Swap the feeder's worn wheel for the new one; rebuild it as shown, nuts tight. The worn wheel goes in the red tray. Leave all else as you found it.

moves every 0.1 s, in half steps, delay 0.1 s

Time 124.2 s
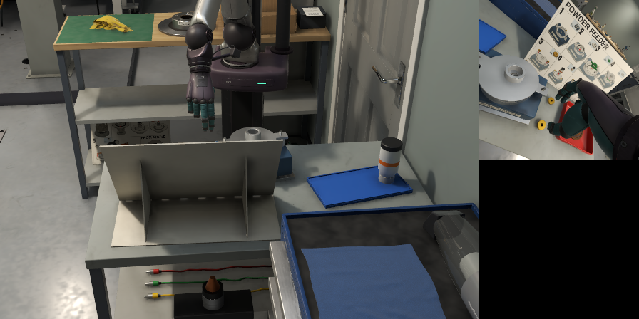C532 R476704622500600500506500400051t515514624i524580626m506580625r490540566l478540559e491608724

R471620509500496500500
R488610505
R495584503
R499552502
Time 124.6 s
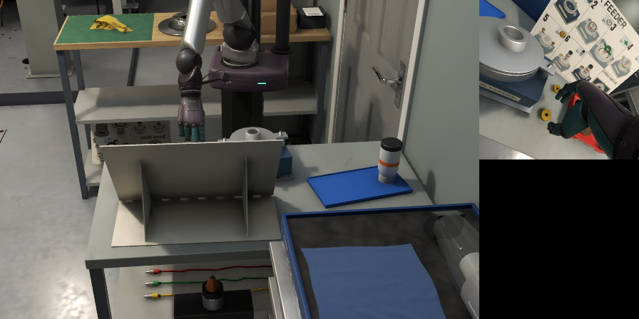C532 R471724623500600501508501400051t515514624i524580626m506580625r490540566l478540559e479614717

R499528504
R501514502
hold
R499500502
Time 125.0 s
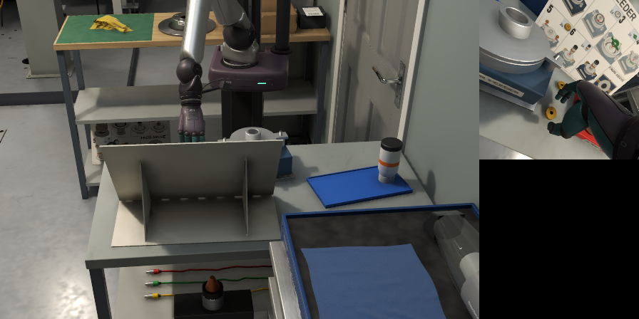C532 R471729624500600500508500400051t515514624i524580626m506580625r490540566l478540559e475617714

hold
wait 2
R499512502t500505500i500495500m500495500
R499524502
R499536502i500498500m500499500
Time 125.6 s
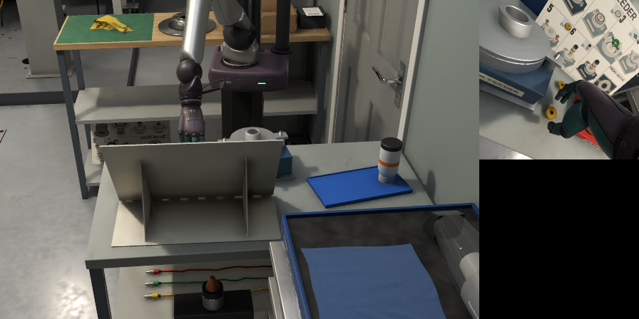C532 R470730624500600500508500400046t515516625i524577626m506577625r490540566l478540559e475617714

R501534502t500514498i499494499m500495499r500500498l501500499
R501524502t500506499i500496499m500497499r500501500l501500500
Rt500498500i501500500m500499500r500500501l500500501
Ri500503501m500502501
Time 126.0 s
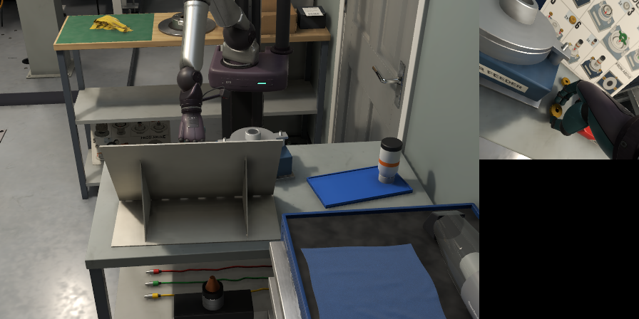C532 R471736624500600500508500400032t515525623i523572625m506573624r490540565l479540559e472620712

hold
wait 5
Rt500505500i500494499m500495500
hold
Rt500505500i500494500m500495500
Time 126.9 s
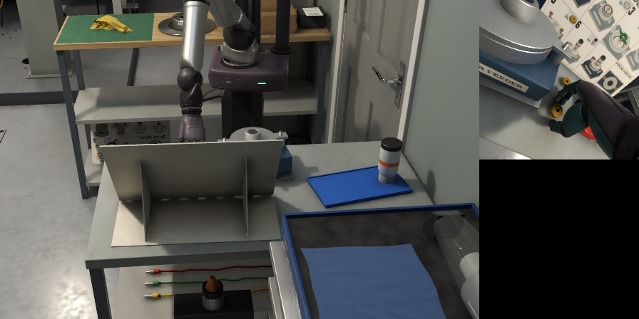C532 R471736624500600500508500400039t515520624i523574626m506574625r490540566l478539560e471620712

Rt500504500i500496500m500495500
Rt500504500i500496500m500495500
Ri500495500m500495500
Rt500501500m500495500
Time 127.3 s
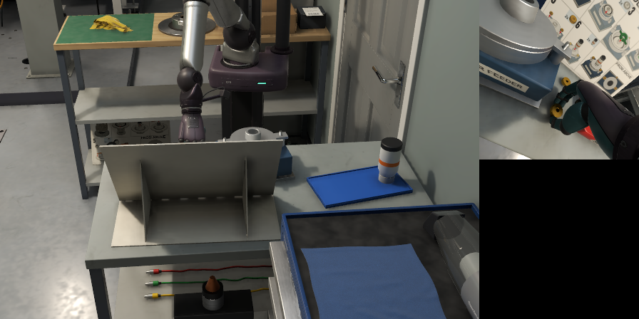C532 R471736624500600500508500400026t515526624i523567625m506567625r490540566l478539560e471620712

Rt500503499i500499499m500498499
Rt500510498i500497499m500496498r500501498l501500498
Rt501517495i499495498m499494497r500500497
R500492500t501518495i499493498m499493497r500500497l501500497
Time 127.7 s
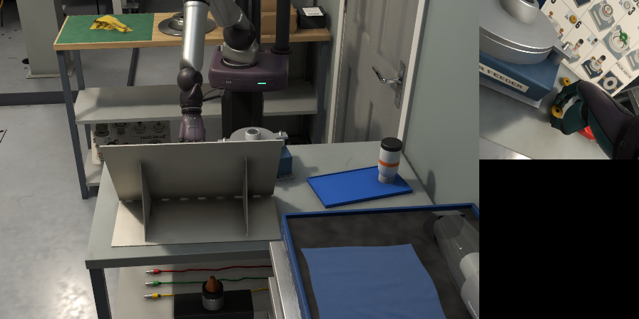C532 R471736624500600500508500400023t515527624i524565625m507565625r490540565l479540559e471620712

R500482500i499492498m500492497r500500497
R496466501500494500500m500491497r500500497l501500498
R489452501500484500500r500500497l500500498
R484432498500468500500r500500497l500500498
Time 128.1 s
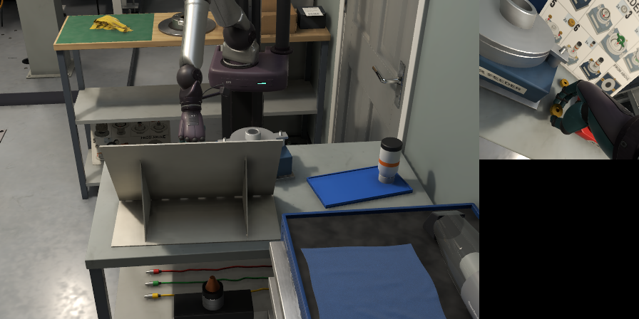C532 R470733624500600500510500401022t515528624i524565625m506565625r490540562l479540556e473619712

R484410492500450500500e477492531
R491394487500436500500r500501497l500501498e474496526
R505388483501428498500e476504512
R523394481501422498500
